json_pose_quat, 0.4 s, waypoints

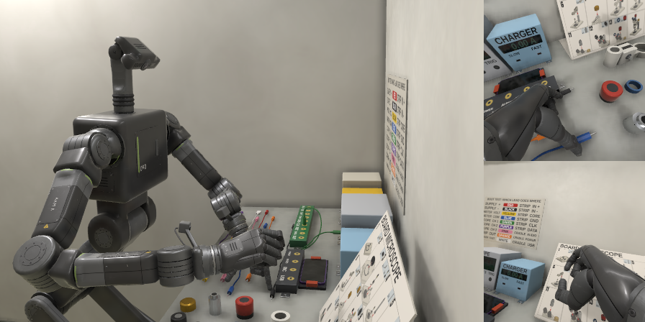R 554 -336 938, 54 64 -54, 71 0 71, 9, tips 18 30 107, 18 64 108, 6 43 74, -10 41 66, -21 39 59. L 438 -162 774, -10 -42 -90, -99 -6 14, 71, tips 15 13 123, 15 -104 124, 7 -43 74, -10 -40 66, -21 -39 59. Base. Camera 755 -1207 1339, -29 94 -21, 96 28 -5
{"right": {"position": [0.554, -0.336, 0.938], "rotation": [0.031, 0.522, 0.706, 0.477], "gripper": 0.009, "thumb": [0.018, 0.030, 0.107], "index": [0.018, 0.064, 0.108], "middle": [0.006, 0.043, 0.074], "ring": [-0.010, 0.041, 0.066], "little": [-0.021, 0.039, 0.059]}, "left": {"position": [0.438, -0.162, 0.774], "rotation": [0.194, 0.719, -0.659, 0.106], "gripper": 0.071, "thumb": [0.015, 0.013, 0.123], "index": [0.015, -0.104, 0.124], "middle": [0.007, -0.043, 0.074], "ring": [-0.010, -0.040, 0.066], "little": [-0.021, -0.039, 0.059]}, "base": [0.000, 0.000, 0.000]}

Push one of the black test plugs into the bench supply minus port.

{"right": {"middle": [0.006, 0.044, 0.074]}, "left": {"position": [0.439, -0.179, 0.774], "gripper": 0.072, "index": [0.015, -0.106, 0.124], "middle": [0.006, -0.044, 0.074], "ring": [-0.010, -0.041, 0.066]}}
